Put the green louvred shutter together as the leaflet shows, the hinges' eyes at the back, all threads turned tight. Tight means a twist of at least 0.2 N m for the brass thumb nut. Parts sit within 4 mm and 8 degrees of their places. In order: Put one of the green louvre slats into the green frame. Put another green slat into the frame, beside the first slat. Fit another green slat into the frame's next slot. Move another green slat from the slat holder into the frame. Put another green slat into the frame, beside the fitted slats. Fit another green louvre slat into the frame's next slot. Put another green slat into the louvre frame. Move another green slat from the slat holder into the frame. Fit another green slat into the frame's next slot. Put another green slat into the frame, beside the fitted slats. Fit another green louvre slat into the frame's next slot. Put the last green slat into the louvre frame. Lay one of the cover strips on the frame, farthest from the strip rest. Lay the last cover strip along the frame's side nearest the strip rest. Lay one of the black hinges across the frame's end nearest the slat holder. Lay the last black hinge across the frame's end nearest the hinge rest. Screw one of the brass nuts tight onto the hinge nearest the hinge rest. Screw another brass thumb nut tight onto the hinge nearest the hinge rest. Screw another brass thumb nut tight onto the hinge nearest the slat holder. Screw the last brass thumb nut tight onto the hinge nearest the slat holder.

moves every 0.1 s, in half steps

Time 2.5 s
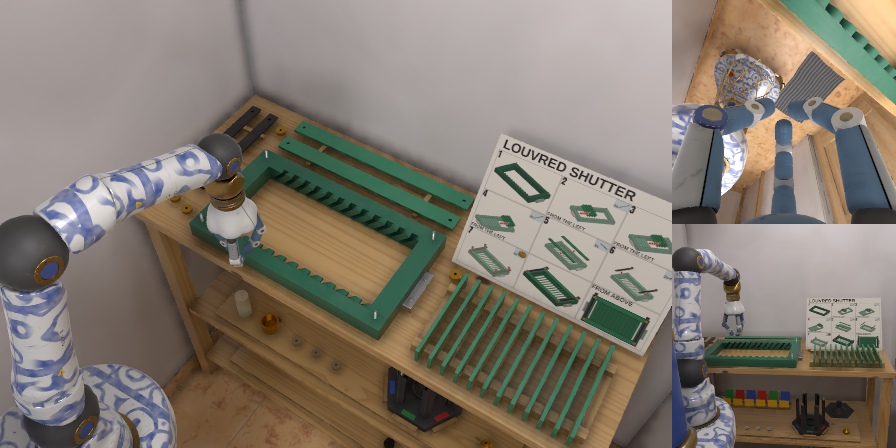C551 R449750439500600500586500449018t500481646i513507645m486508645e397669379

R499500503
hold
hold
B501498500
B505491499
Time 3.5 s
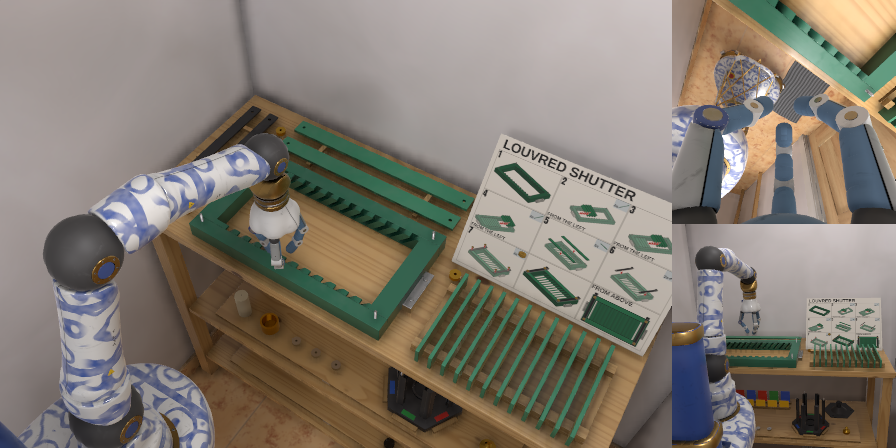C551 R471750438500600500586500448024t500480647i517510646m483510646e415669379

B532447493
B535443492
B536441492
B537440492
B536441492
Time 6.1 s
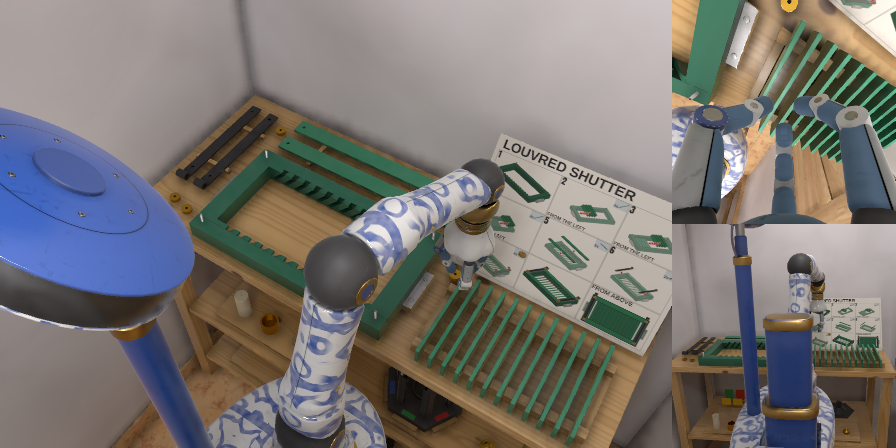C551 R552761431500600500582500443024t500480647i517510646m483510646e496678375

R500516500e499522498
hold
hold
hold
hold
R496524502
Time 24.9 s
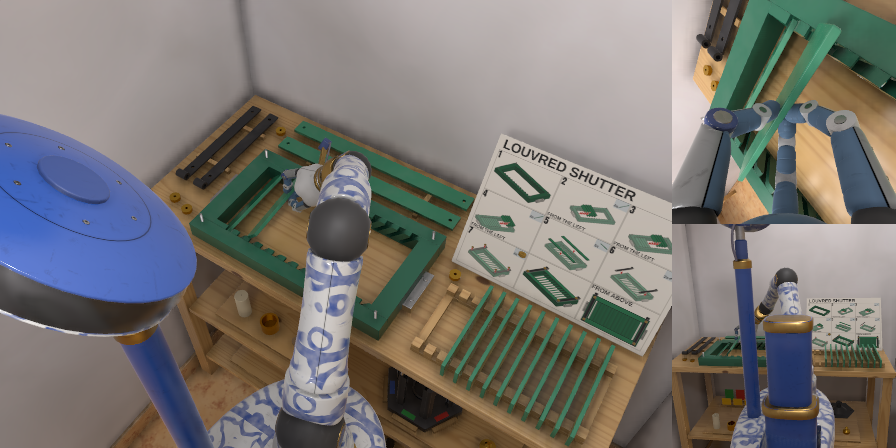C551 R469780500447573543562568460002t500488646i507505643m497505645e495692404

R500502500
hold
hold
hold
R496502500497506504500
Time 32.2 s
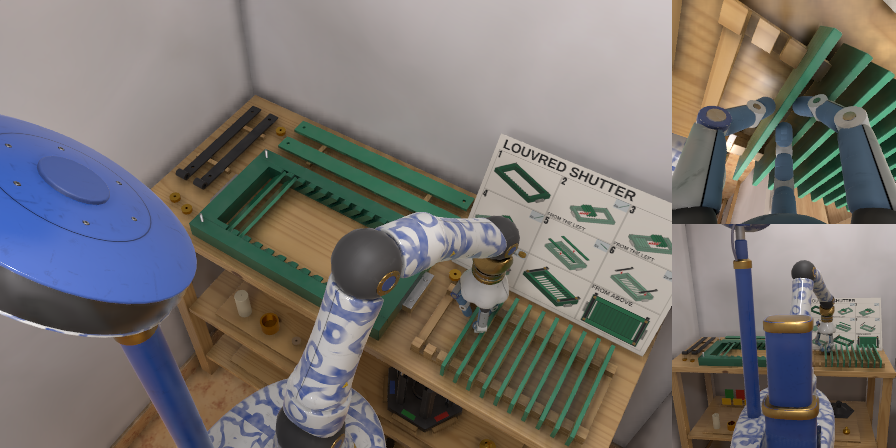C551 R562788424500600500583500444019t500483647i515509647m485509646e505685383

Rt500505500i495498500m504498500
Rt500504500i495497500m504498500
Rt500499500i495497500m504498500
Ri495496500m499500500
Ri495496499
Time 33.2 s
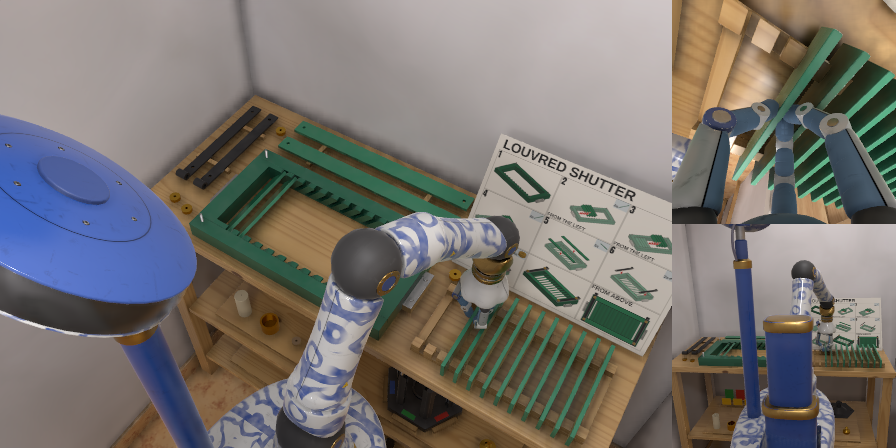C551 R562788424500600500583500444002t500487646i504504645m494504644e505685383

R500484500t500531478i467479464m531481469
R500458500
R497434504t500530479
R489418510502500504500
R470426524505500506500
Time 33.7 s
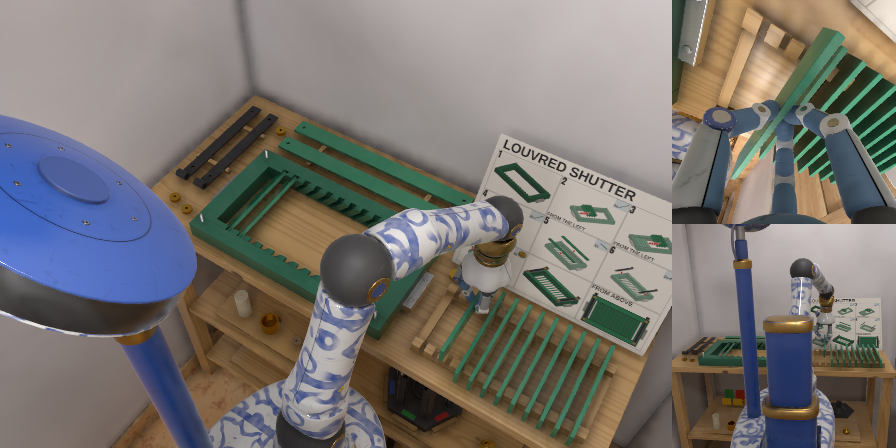C551 R560773426499600501583502444002t500487645i503505645m494505643e501683379

R446450543508502512500
R425478561511502517500
R417496570514500520500
R414504569514502520500
R412506570514502520500
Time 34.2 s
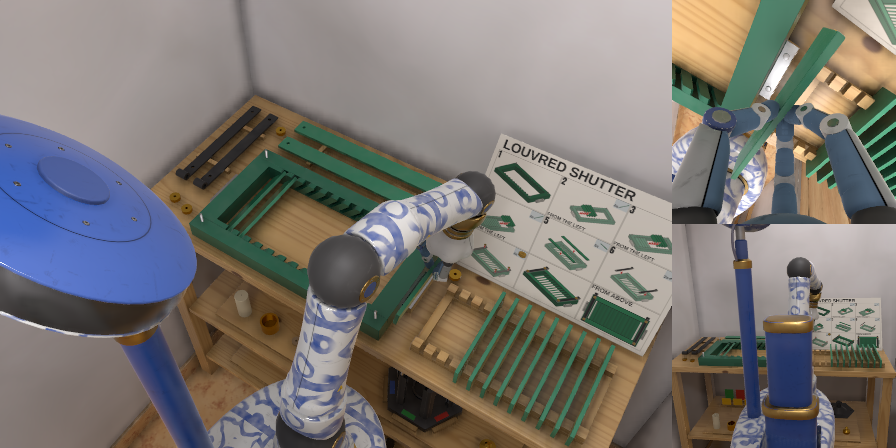C551 R540769443485598512580519444002t500487645i503505645m494505643e497681378

R413508572514502520500
R415508571514500520500
R412508570515500521500
R412508570517502520500
R415506571516502519500
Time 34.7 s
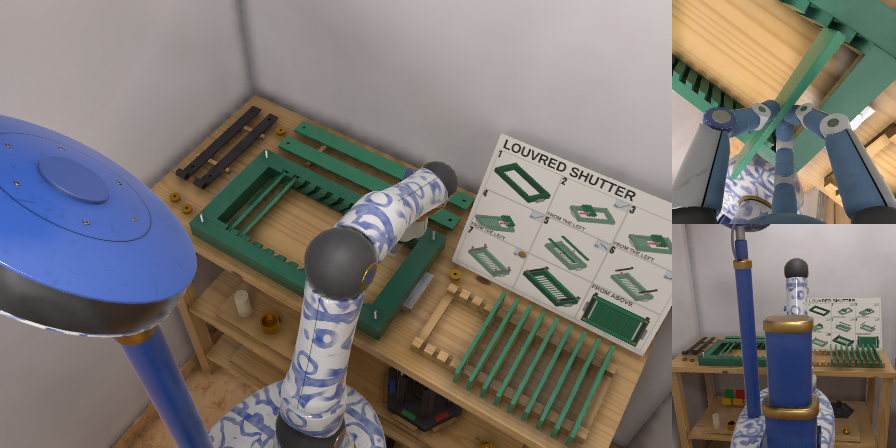C551 R516771462469592525575540447002t500487645i503505645m494505643e496682382

R415506571516502519500
R413508572515502521500
R412508570515502521500
R412508570516502519500
R413508572516502519500
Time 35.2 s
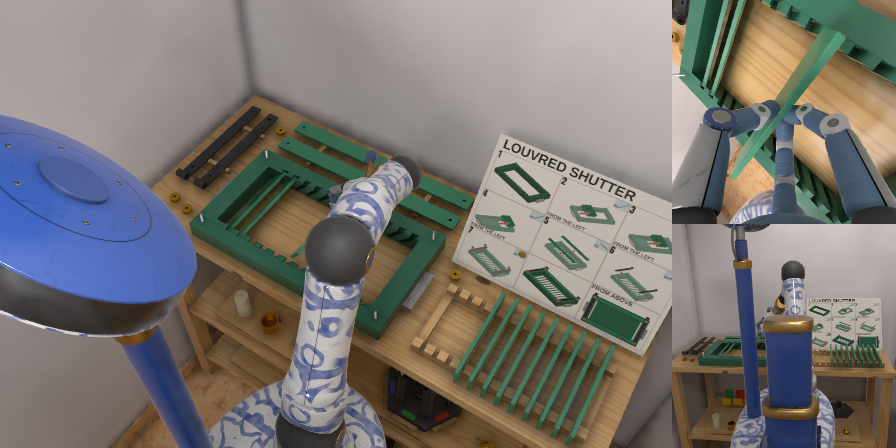C551 R493772481454581536566558453002t500487645i503505645m494505643e496685389

R417514567515502517500
R425522563513502516500
R434530552510502511500
R451536541
R470530524504500503500
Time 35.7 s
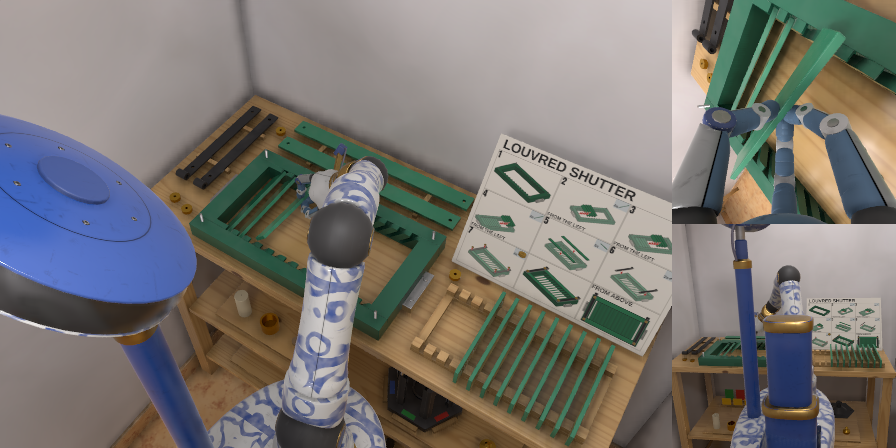C551 R476779495447574543560568457002t500487645i503505645m494505643e496690399

hold
hold
hold
hold
R499502503502498499500
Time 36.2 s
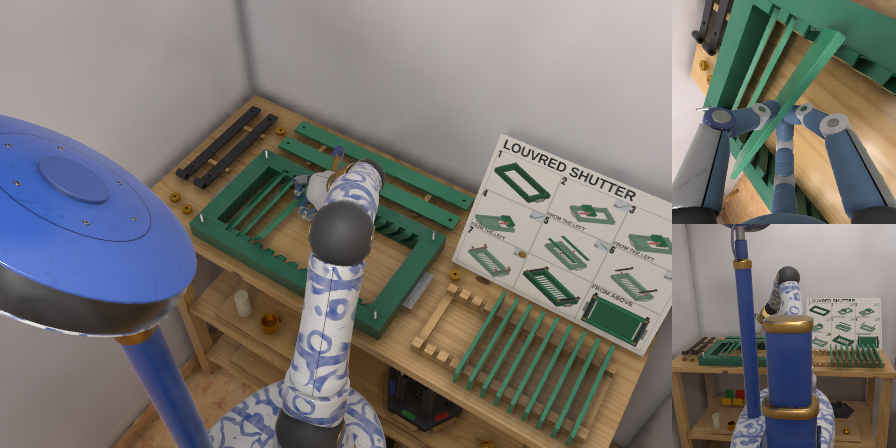C551 R475780496447573543560568458002t500487645i503505645m494505643e496691401

R496506505503494496500
R492510506
R489512505
R487510502
R488510499500498500500
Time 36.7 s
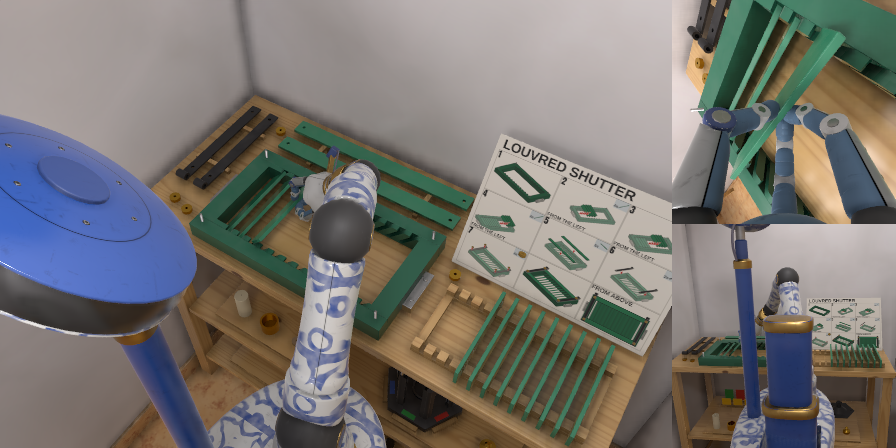C551 R473783497447573542562568461002t500487645i503505645m494505643e496692403

R489512501
R490514507498498501500
R488516511496496502500
R487518514496496505500
R485524514497496504500
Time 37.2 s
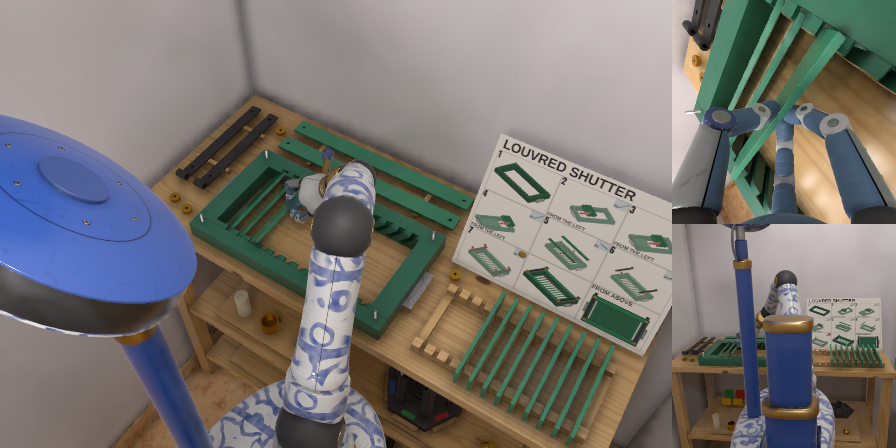C551 R470787499444573539562568461002t500487645i503505645m494505643e497695407

R482526514498498501500
R483522511
R487516509
R492508506
hold
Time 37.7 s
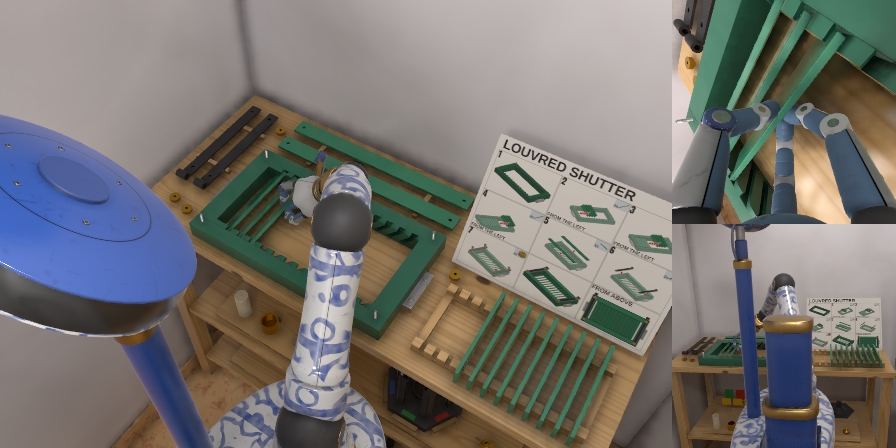C551 R466792502444574538562568461002t500487645i503505645m494505643e497698412

hold
R502500499
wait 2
Rt500516491i481487485m518489487
Rt500499500i499500500m501500500
Ri501500500m499500500
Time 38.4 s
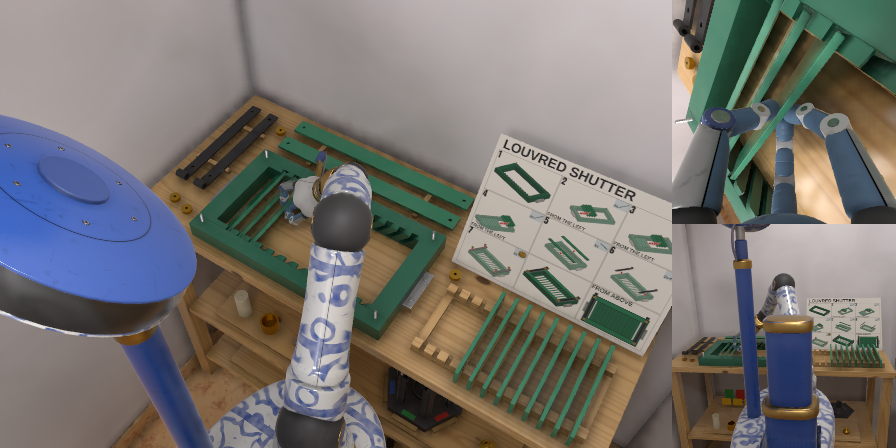C551 R466792502444574538562568461004t500486646i504505646m493505644e497699412

Rt500499500i501501500m499501500
Rt500499499i501500499m499501499
Rt500499499i501501499m499501499
Rt500495500i509504500m495502501
Rt500494501i512505501m494503502
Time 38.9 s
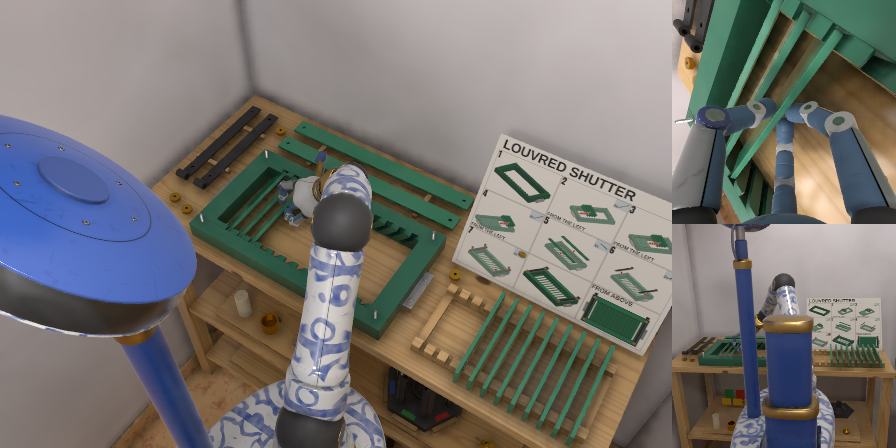C551 R466792502444573538562568461009t500483646i506507646m491507644e497699412

Rt500496501i510503501m494503502
Rt500500501m495502501
R506490495t500502500m497501501
R520472486
R534458478498498501500
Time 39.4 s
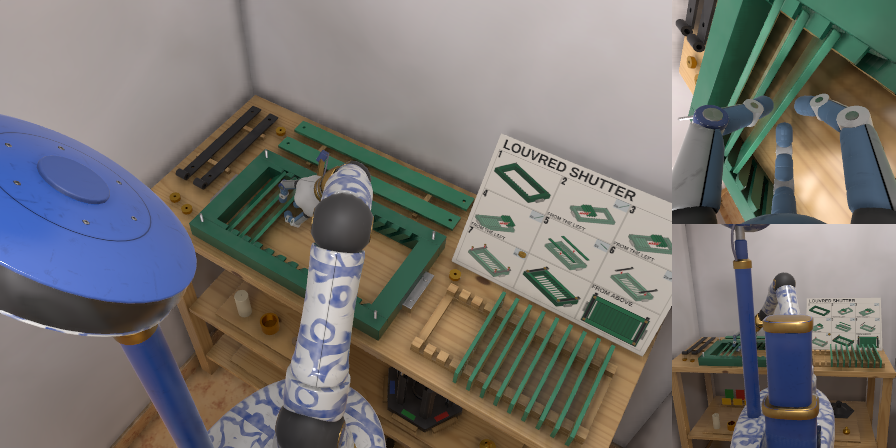C551 R468789500444573538562568461024t500480647i518510647m483510646e497697410

R544452471
R554458461495498496500
R569470447493500490500
R581482438491500487500
R584488432487500484500
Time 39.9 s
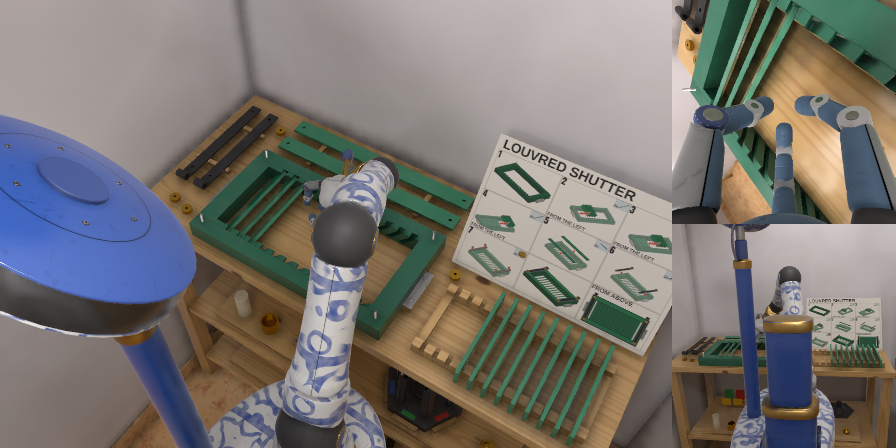C551 R484780488448578535566563458024t500480646i518510647m483510646e498690399

R586490431486500482500
R587490428486500482500
R590490429487500484500
R588492430486500482500
R588492430486500482500
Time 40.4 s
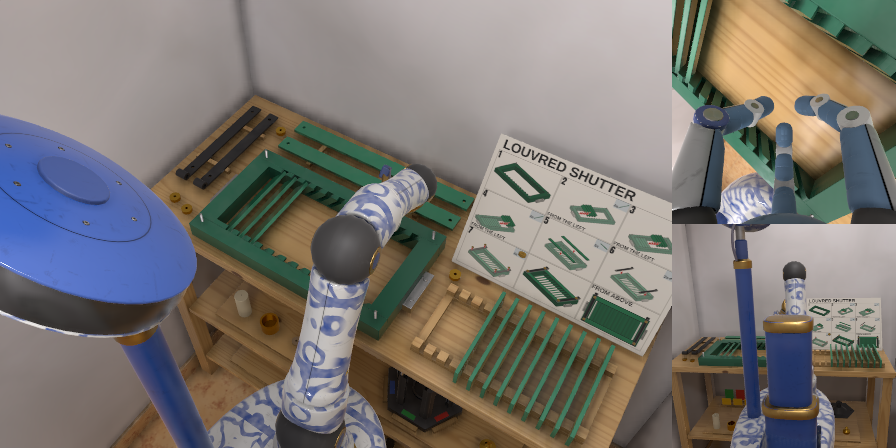C551 R507778470461588527574547452024t500480646i518510647m483510646e498685389

R587490428486500482500
R590490429486500482500
R588492430486500482500
R588492430486500482500
R587492428488500481500
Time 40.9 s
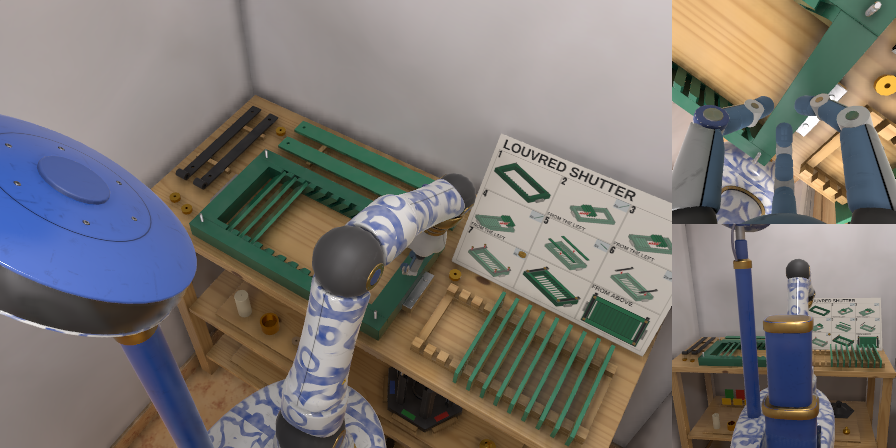C551 R531776451475595517579530447024t500480646i518510647m483510646e499683383

R588492430488500481500
R588492430486500482500
R590492429486500482500
R590490429486500482500
R584498432488500481500
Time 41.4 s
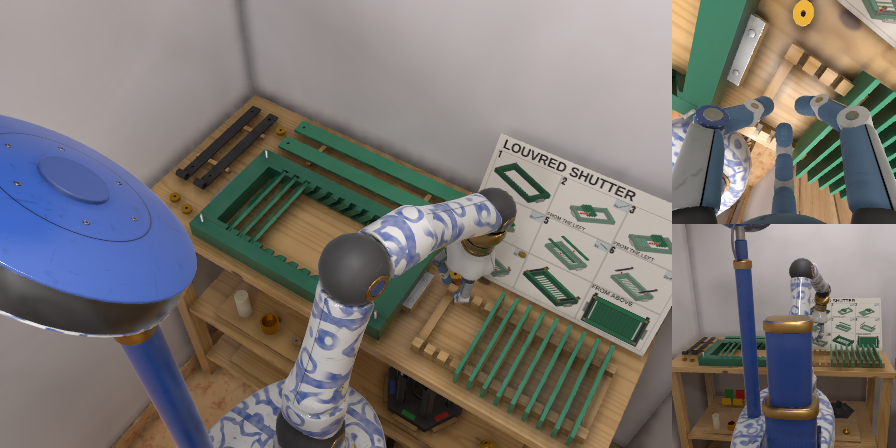C551 R554774431490599507582512445024t500480646i518510647m483510646e501683380

R580512437488500481500
R564526449490500485500
R539540471494500492500
R516540487
R505522497
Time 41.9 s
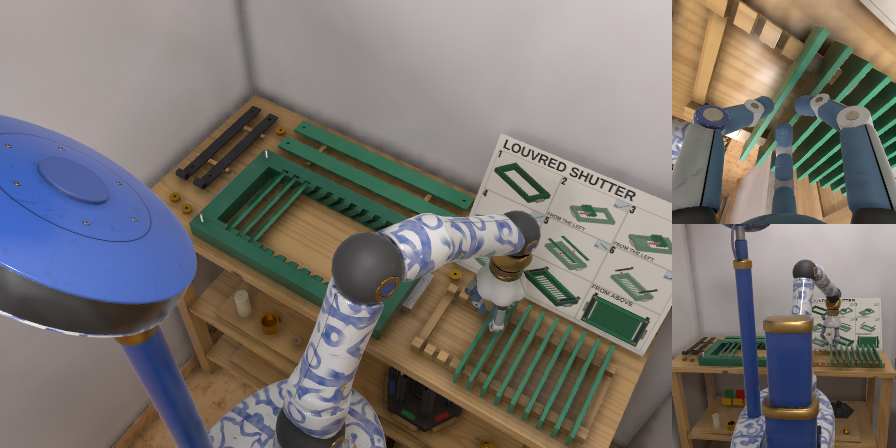C551 R568780420499600501583501444024t500480646i518510647m483510646e505684381

R502506499499500498500
R500500500
hold
R500506500
R500518500
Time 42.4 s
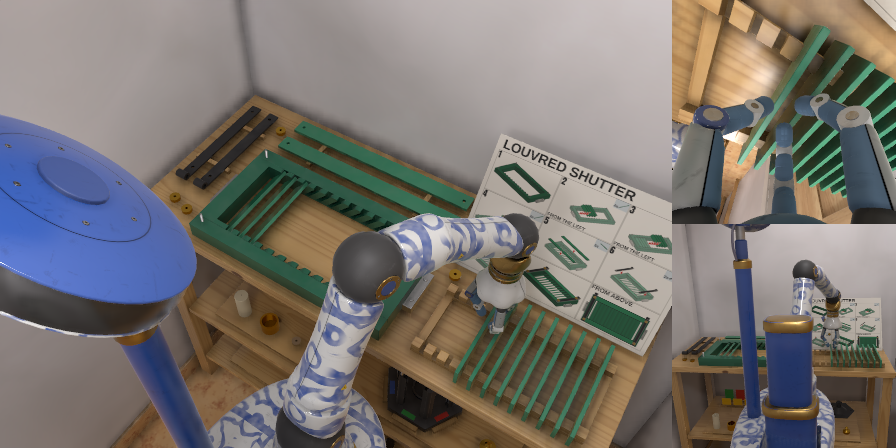C551 R568782420500600500583500444024t500480646i518510647m483510646e505684382

R498526501
R498528501
R500522500
hold
R500502500
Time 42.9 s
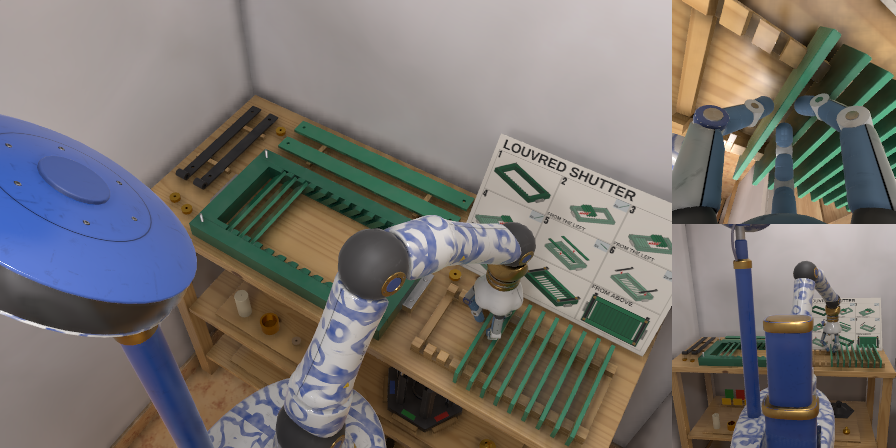C551 R568788420500600500583500444024t500480646i518510646m483510646e507686384

hold
hold
Rt500505500i496498500m504498500
hold
Rt500505500i496498500m504497500
Rt500505500i496497500m504497500
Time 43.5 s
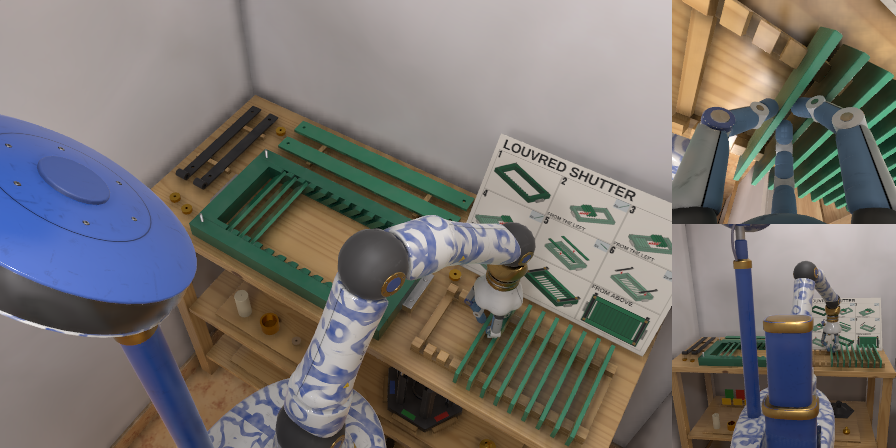C551 R568788420500600500583500444015t500485647i514508647m487508647e507686384

Rt500505500i496497500m504497500
Rt500499500i496497500m500499500
Ri495497499m499500499
Ri495496499
Ri495497500
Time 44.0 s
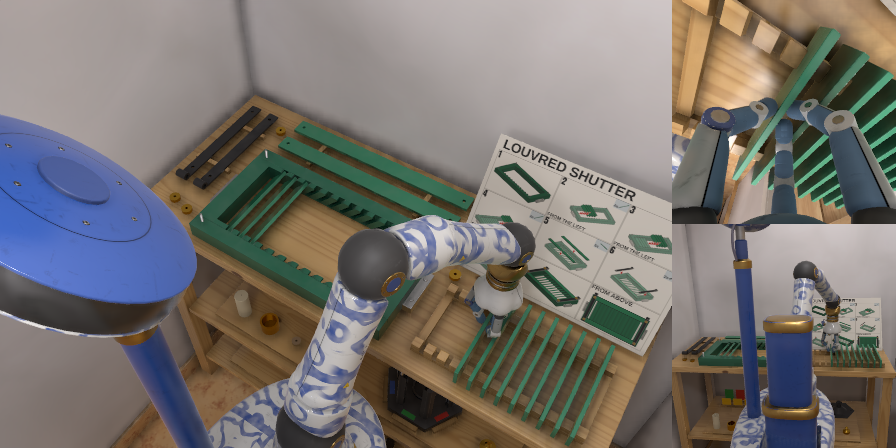C551 R568788420500600500583500444012t500484647i509506647m488507646e507686384

Ri495497499
Rt500503499i498498499m501500500
Rt500515493i485490488m515491491
Rt500526484i472482474m529483478
Rt500532477i467478463m533480468
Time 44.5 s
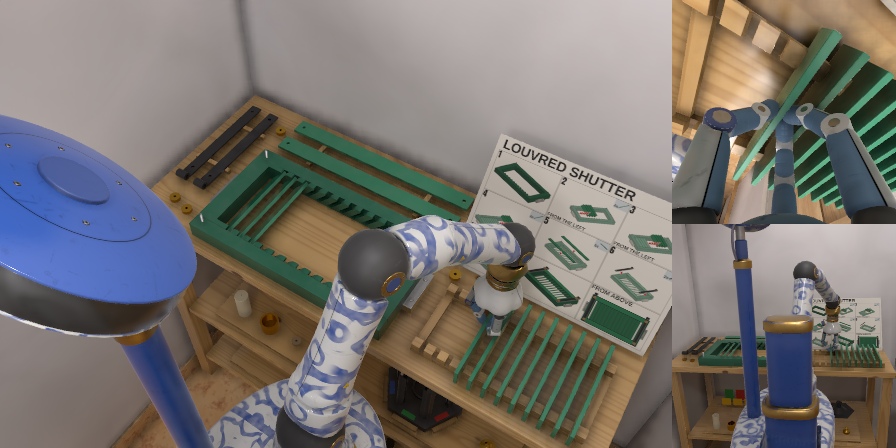C551 R568788420500600500583500444002t500487646i503505645m493505644e507686384

R500486500t500531478i468479466m531481470
R500458500
R496434502
R490418507501500502500
R473426525505500506500
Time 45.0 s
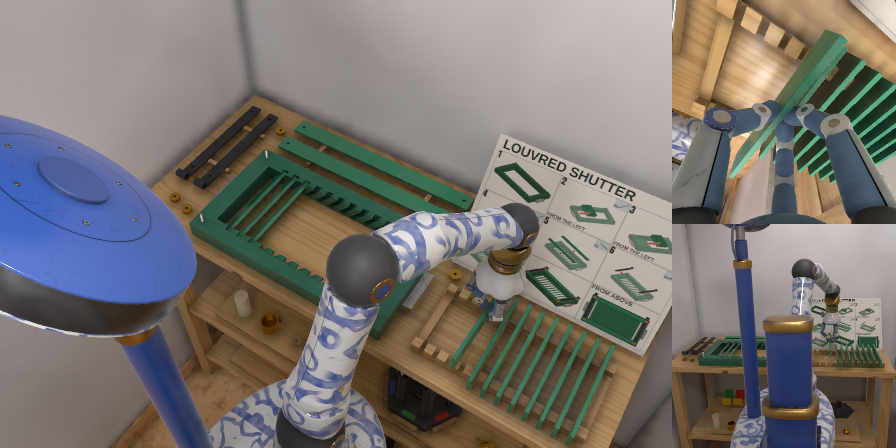C551 R566773422499600501583501444002t500488645i502505644m493505643e503683380

R447450545509500513500
R427476560511500517500
R417494567514500518500
R414504569514502520500
R413506572514502520500
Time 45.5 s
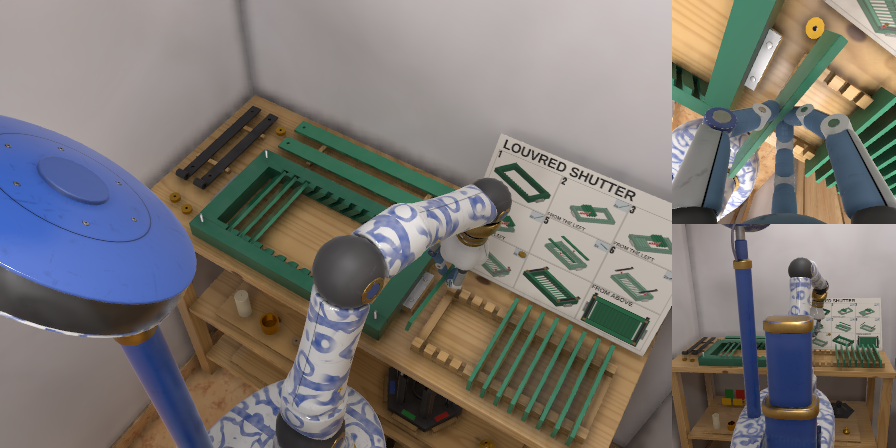C551 R546769438485598512581519445002t500488645i502505644m493505643e499682378

R415508571514500520500
R412508570516500519500
R414506569517500520500
R415506571517500520500
R415508571516500519500
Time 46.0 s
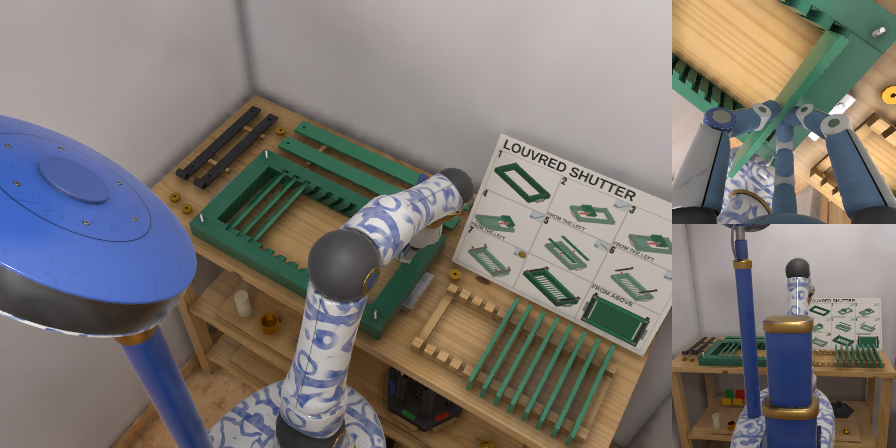C551 R525771456471593524577538448002t500488645i502505644m493505643e497682381

R414508569516500519500
R412508570517502520500
R415508571515502521500
R415508571514500520500
R415508571516500519500
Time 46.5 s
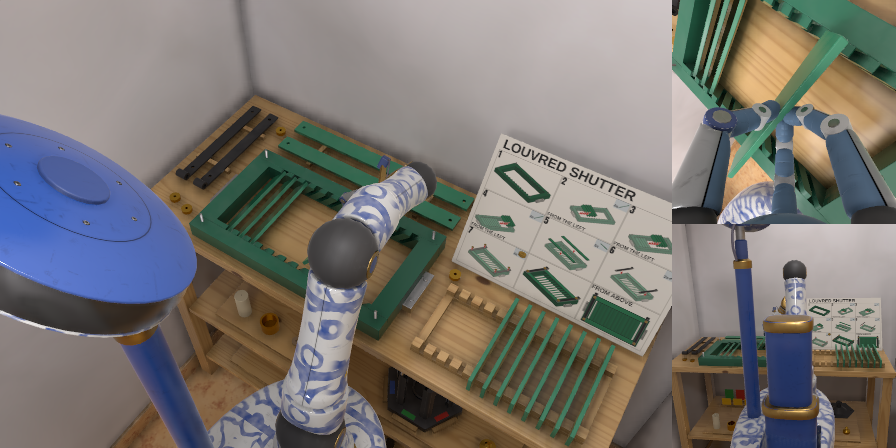C551 R502772475456582535569556454002t500488645i502505644m493505643e497684388

R417514567515502517500
R424522562512502514500
R434530552510500511500
R452536538
R472530524504502503500
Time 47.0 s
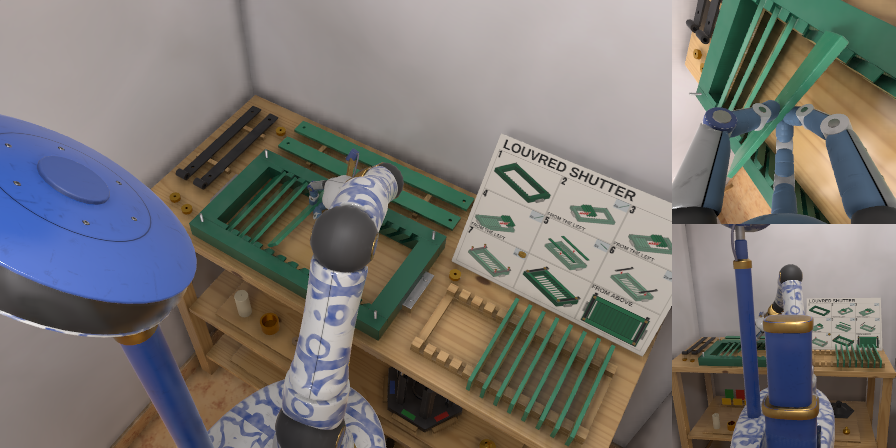C551 R483779490447574542562567460002t500488645i502505644m493505643e497689397

R488514511
hold
hold
hold
R499502503504496498500
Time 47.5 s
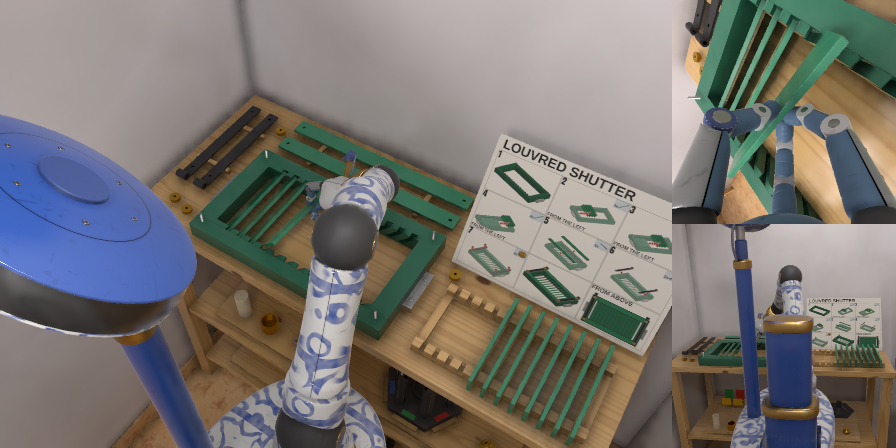C551 R482780491447573543562568460002t500488645i502505644m493505643e498689398

R496506505504492495500
R492510506
R490512507
R488510504500498500500
R488510499
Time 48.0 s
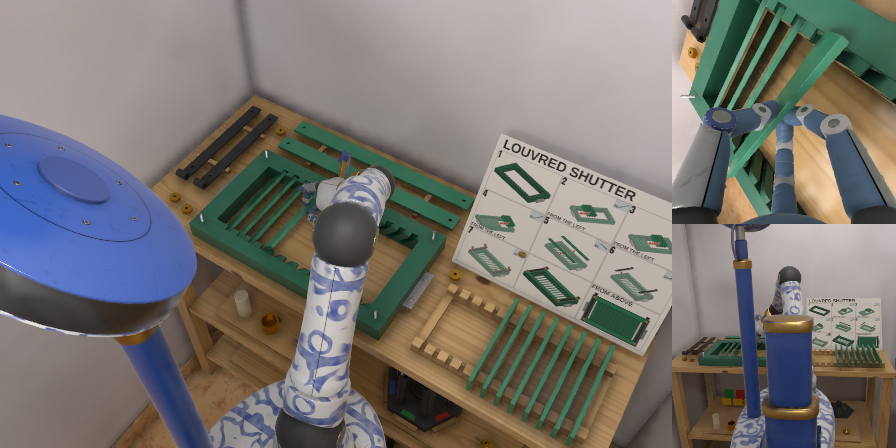C551 R480783493447573542565567464002t500488645i502505644m493505643e498691400

R487512502498498501500
R489514505
R489516510497496504500
R487520514496494505500
R483524515
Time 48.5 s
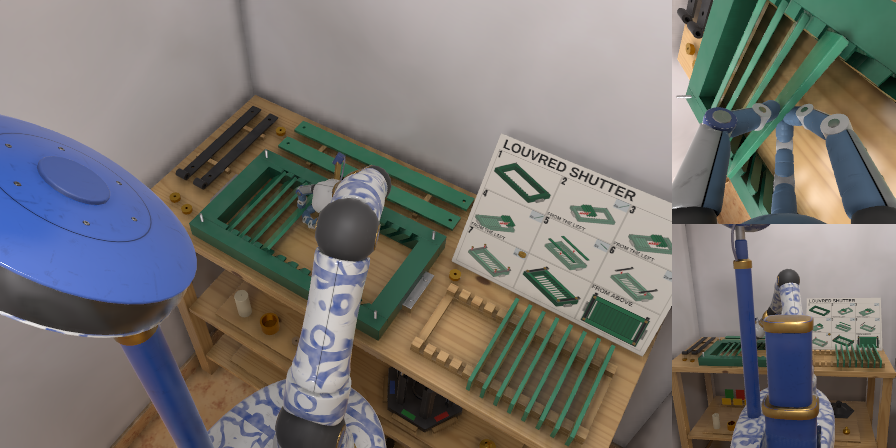C551 R477786495444573539564568464002t500488645i502505644m493505643e499694405

R480526514
R483520511500500500500
R488518508
R494510505
hold
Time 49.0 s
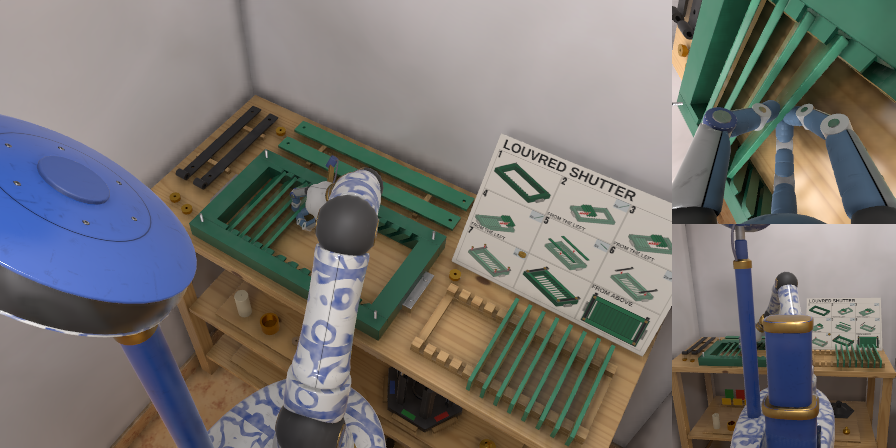C551 R473792498444573538564568464002t500488645i502505644m493505643e499697409

hold
hold
Rt500516491i482487485m518489487
Rt500499500i499500500m501500500
Ri501500500m499500500
Rt500499500i501501500m499501500
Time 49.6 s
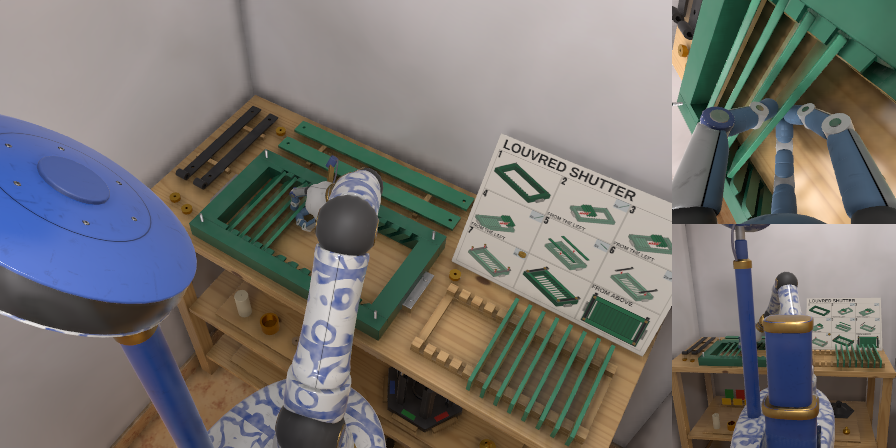C551 R473792497444573538564568464007t500485646i504506645m491506645e499697409

Rt500499499i501501499m499501499
Rt500499499i502501499m499501499
Rt500495500i509503500m496502501
Rt500495501i512504501m495502502
Ri510502502m495502502
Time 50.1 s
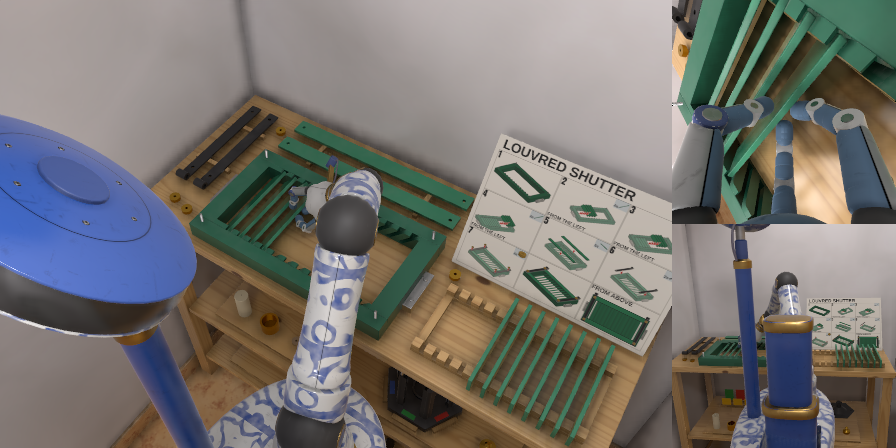C551 R473792497444573538564568464019t500480646i514510645m486508645e499697409

Rt500500501m496502501
R506490495t500501500m497501501
R520474486498500501500m498501501
R534458478
R543452474498498501500
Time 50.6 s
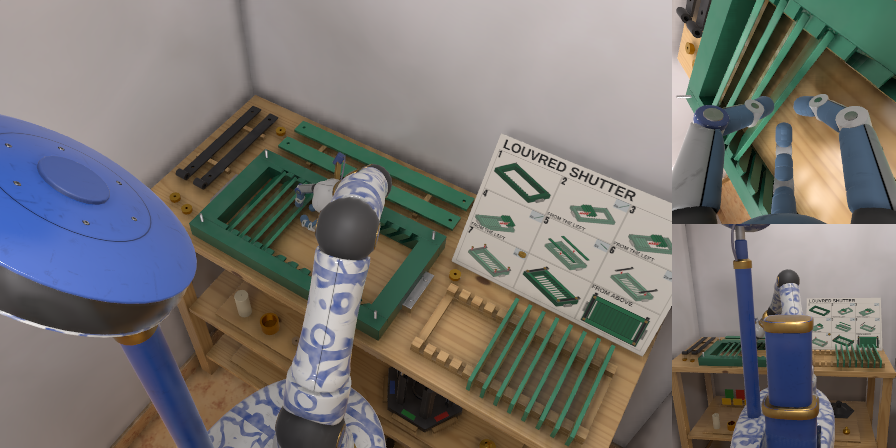C551 R478786494444573538564568464023t500480646i517510646m483510647e499694406

R552458462495498496500
R567470447493500490500
R580480437491502487500
R586488431487502484500
R588490430486500482500
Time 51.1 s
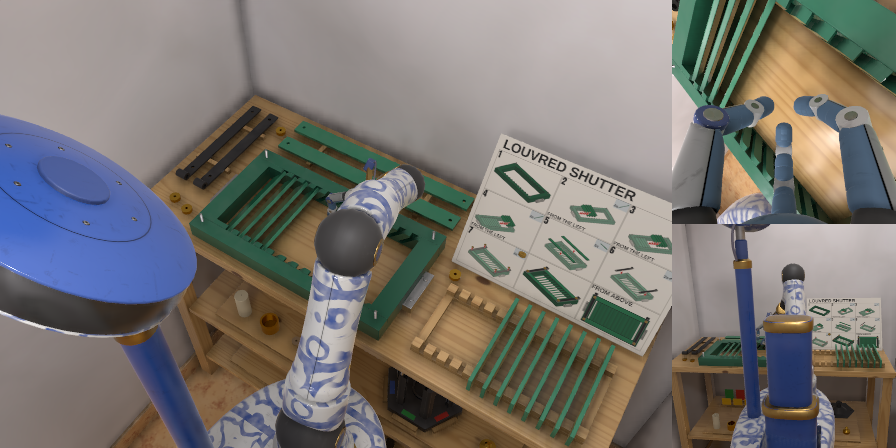C551 R497780479452581533570558459023t500480646i517510646m483510647e499688395

R586490431487500484500
R588490430487500484500
R588492430486502482500
R588492430486502482500
R586490431486500482500
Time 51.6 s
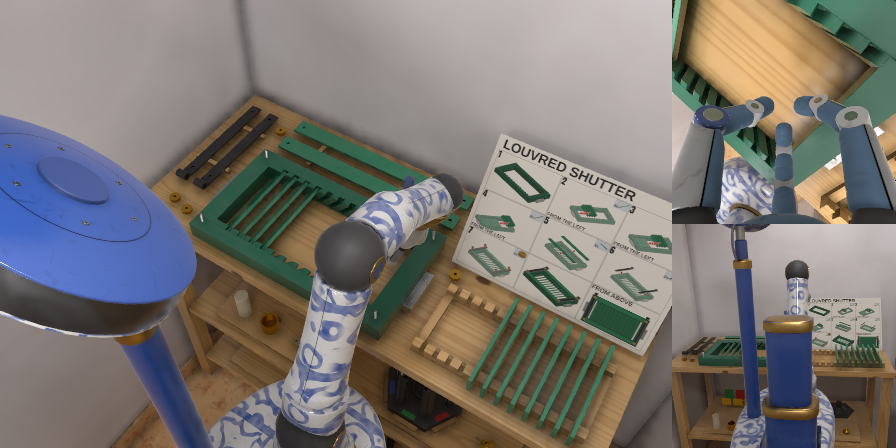C551 R521777460465591524577542452023t500480646i517510646m483510647e499684386

R588490430486500482500
R588492430486502482500
R588492430486502482500
R588492430486502482500
R588492430486502482500
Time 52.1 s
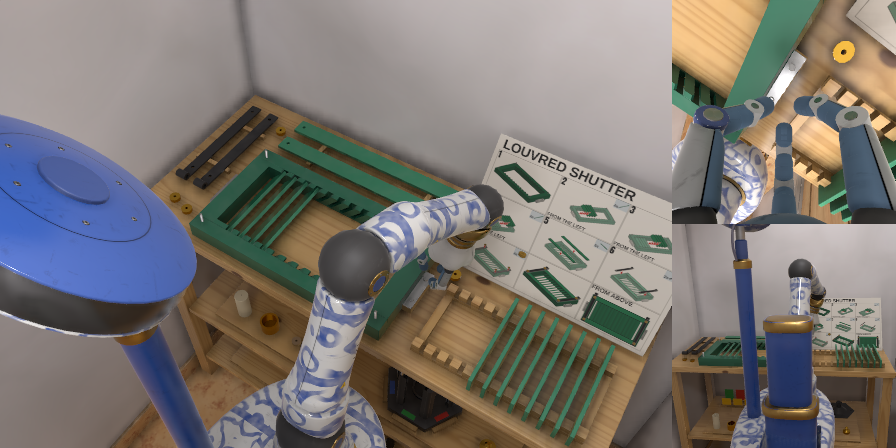C551 R544775441480597514581525447023t500480646i517510647m483510647e500683382

R588490430486500482500
R588492430486500482500
R588492430487502480500
R585498434488502481500
R580510437489502483500
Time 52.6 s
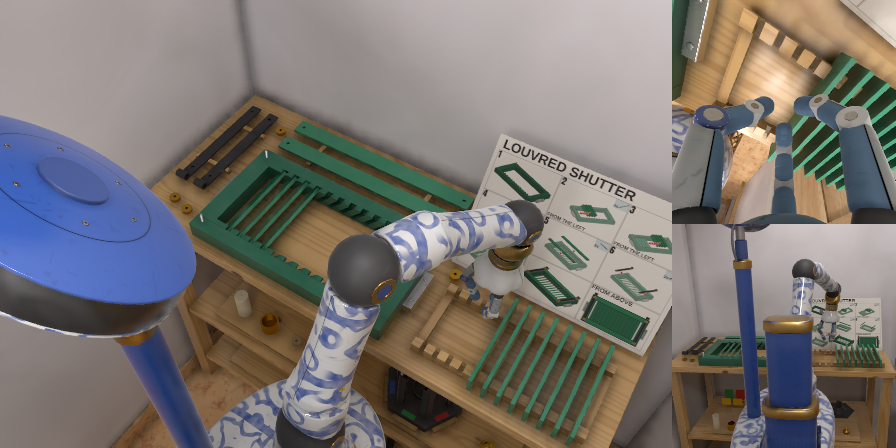C551 R566774422495600504583507444023t500480646i517510646m483510647e504683380

R564528449491500487500
R536542470493500490500
R514540488
R505520497
hold
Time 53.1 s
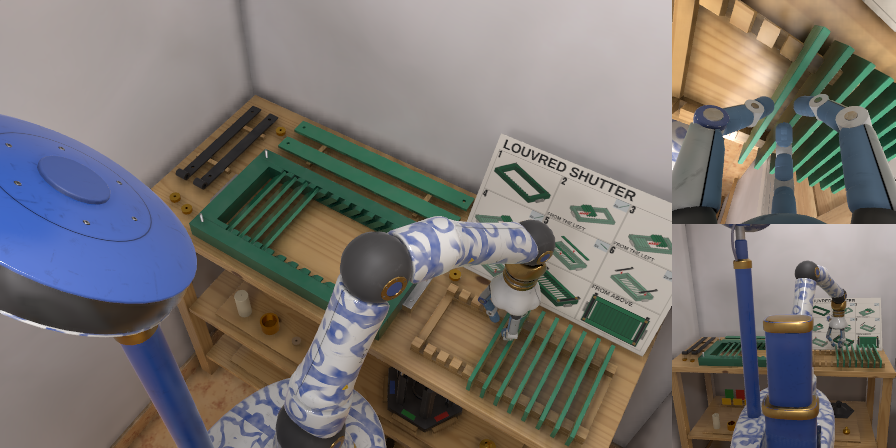C551 R574781416500600500583500444023t500480646i517510647m483510647e508685382

R500500500
hold
hold
R500512500
R500524500
